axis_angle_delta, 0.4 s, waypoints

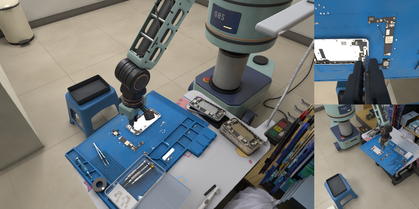R 706 82 484, 3 -10 -99, 95 31 0, 10. Camera 945 521 1083, -44 -55 -71, -77 63 -1

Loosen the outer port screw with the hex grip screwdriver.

position: 0.5 -0.1 0.0; rotation: 0.00 -0.01 -1.00 62.1; gripper: 0.0
